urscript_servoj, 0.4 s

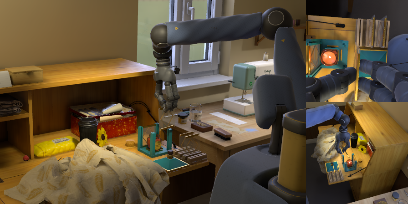R joints 149 6 -130 88 -76 62 -36, 712 -21 224, -9 -9 -99, -98 -15 10, 0, tips 0 -10 176, 15 9 178, -15 9 177. Torso joints 286. Base. Camera -824 900 740, 84 -47 -27, -48 -88 3
servoj([2.6049, 0.1130, -2.2765, 1.5369, -1.3318, 1.0823, -0.6271])
rq_move(255)
set_thumb([0.000, -0.010, 0.176])
set_index([0.015, 0.009, 0.178])
set_middle([-0.015, 0.009, 0.177])
set_torso([0.286])
set_base([0.000, 0.000, 0.0000])

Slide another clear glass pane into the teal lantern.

servoj([2.6122, 0.0633, -2.3321, 1.5085, -1.2492, 1.0968, -0.5913])
set_thumb([0.000, 0.007, 0.167])
set_index([0.015, -0.004, 0.172])
set_middle([-0.015, -0.003, 0.171])
set_base([0.000, 0.000, 0.0004])
